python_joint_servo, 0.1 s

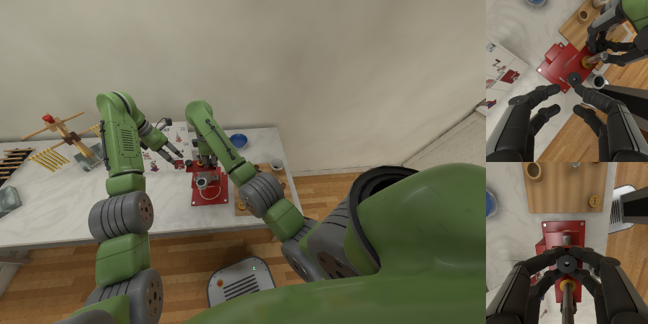R joints -19 7 74 33 63 -151 -83, 544 -39 279, 0 0 -100, -96 26 0, 5, tips 19 -11 146, 18 11 146, -18 9 146, -18 -9 146. L joints -2 20 70 24 131 159 147, 581 98 327, -8 -32 -94, -89 -39 21, 21, tips 18 19 147, 18 -18 146, -18 -18 146, -18 18 146. Torso joints 808. Base. Camera 103 -24 845, 56 -20 -81, -34 -94 0
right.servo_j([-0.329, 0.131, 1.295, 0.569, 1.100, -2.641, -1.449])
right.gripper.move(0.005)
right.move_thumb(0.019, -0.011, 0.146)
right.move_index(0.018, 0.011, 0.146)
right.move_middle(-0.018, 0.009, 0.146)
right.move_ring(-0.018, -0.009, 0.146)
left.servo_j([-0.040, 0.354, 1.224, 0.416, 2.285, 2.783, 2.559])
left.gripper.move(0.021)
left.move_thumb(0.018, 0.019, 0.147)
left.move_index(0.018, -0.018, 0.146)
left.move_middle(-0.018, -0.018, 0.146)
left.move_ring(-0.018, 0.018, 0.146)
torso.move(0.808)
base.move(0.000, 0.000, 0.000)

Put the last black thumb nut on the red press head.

right.servo_j([-0.328, 0.131, 1.292, 0.570, 1.099, -2.639, -1.451])
right.gripper.move(0.000)
right.move_thumb(0.018, -0.006, 0.143)
right.move_index(0.019, 0.004, 0.143)
right.move_middle(-0.017, 0.000, 0.142)
right.move_ring(-0.017, -0.001, 0.142)
left.servo_j([-0.044, 0.356, 1.216, 0.423, 2.287, 2.781, 2.565])
left.move_thumb(0.018, 0.018, 0.147)
